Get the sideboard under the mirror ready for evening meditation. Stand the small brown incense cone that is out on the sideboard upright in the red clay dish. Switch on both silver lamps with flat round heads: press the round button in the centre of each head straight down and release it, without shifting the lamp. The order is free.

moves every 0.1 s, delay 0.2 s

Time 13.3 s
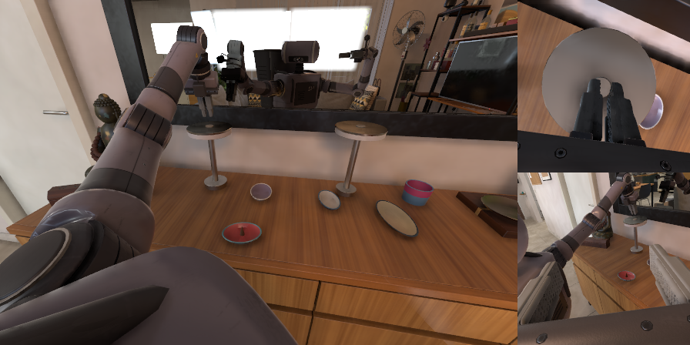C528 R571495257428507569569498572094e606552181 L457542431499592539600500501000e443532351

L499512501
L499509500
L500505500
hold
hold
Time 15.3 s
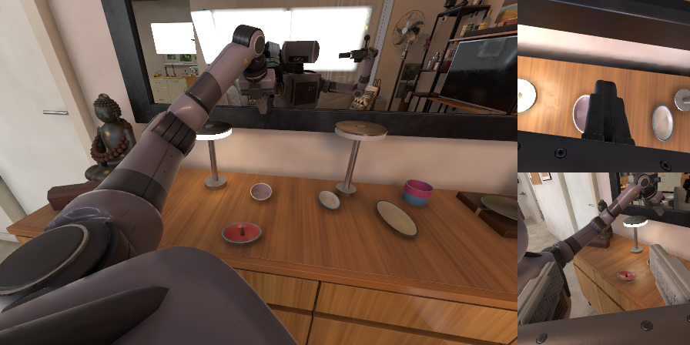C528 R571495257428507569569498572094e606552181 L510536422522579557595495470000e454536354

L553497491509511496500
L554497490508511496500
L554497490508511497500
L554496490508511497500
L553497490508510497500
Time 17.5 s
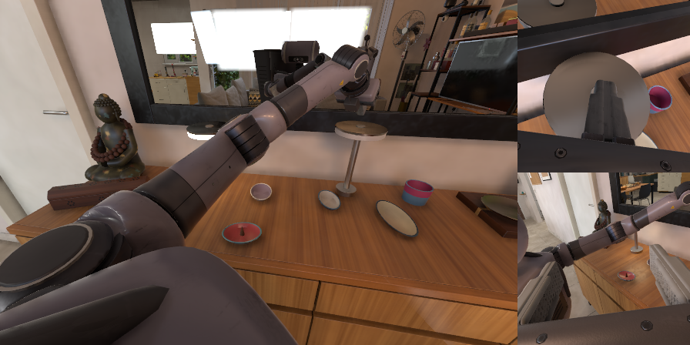C528 R571495257428507569569498572094e606552181 L580534412555556562574500433000e494535345

L505515506
L501514502
L500511501
L500507500
L499504500
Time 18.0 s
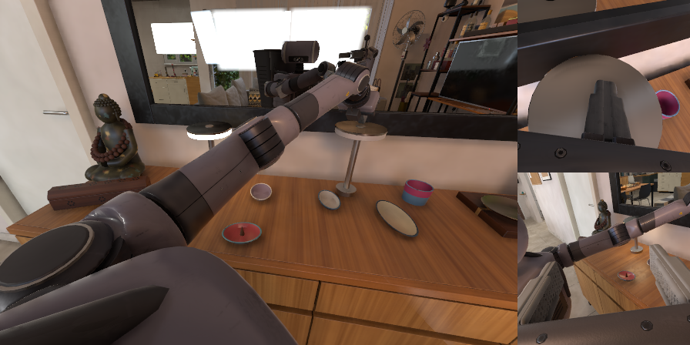C528 R571495257428507569569498572094e606552181 L583542415556556562574500433000e496537344

hold
L500503501
hold
hold
L500499500499500501540
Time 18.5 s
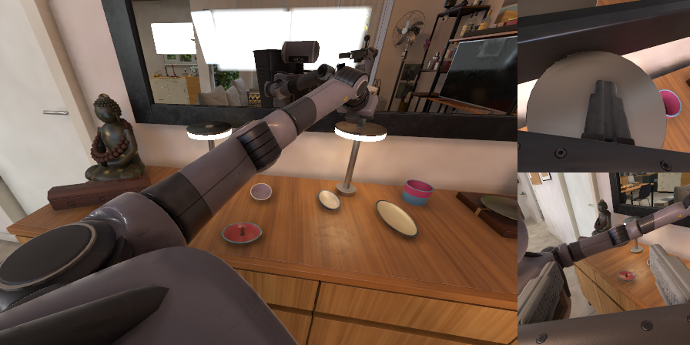C528 R571495257428507569569498572094e606552181 L583542416556555562574500433000e496538344

L500493499499500501540
L498482496500500500540
L493475492500500500540
L483477482497500502540
L474485472495500504540
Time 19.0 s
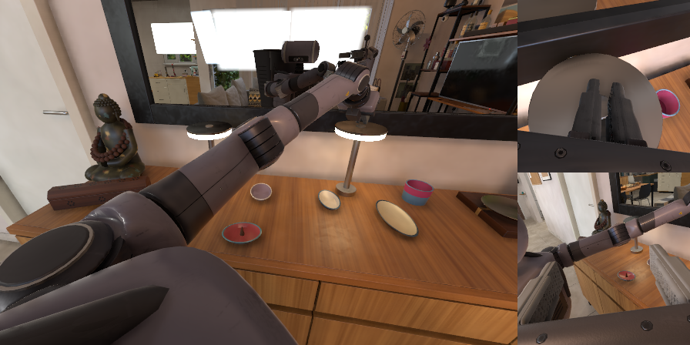C528 R571495257428507569569498572094e606552181 L582536414555556562574500433040e495534344

L469490466494500505500
L469494465493500506500
L473496468494500506500
L477496474495500504500
L484498482
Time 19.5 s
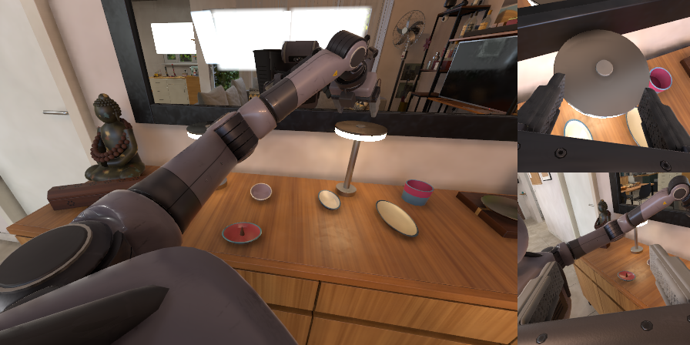C528 R571495257428507569569498572094e606552181 L567531397550566556575500433080e481535350

L490499489498501502500
hold
hold
L500500500
hold
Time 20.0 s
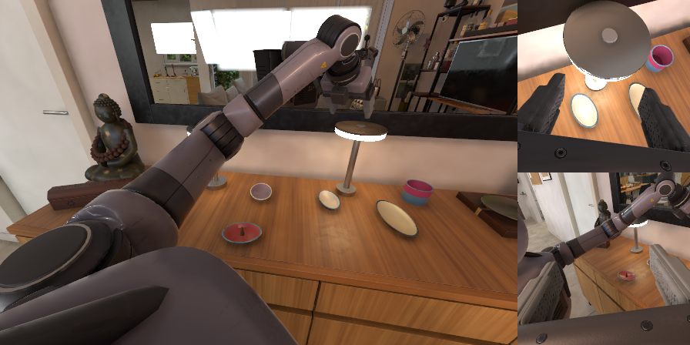C528 R571495257428507569569498572094e606552181 L562530392548570553574500433080e478535351

hold
hold
hold
hold
hold
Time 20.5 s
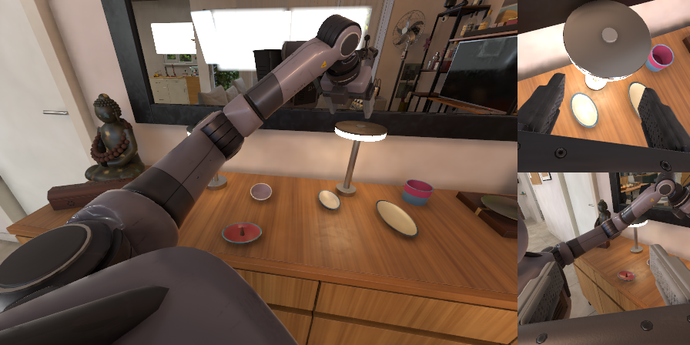C528 R571495257428507569569498572094e606552181 L562530392548570553574500433080e478535351

hold
hold
hold
hold
hold
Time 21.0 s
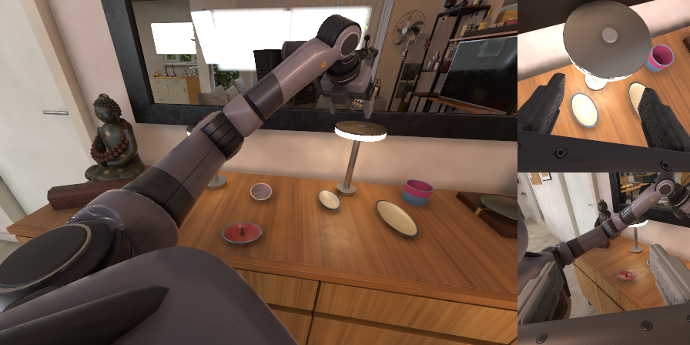C528 R571495257428507569569498572094e606552181 L562530392548570553574500433080e478535351

done
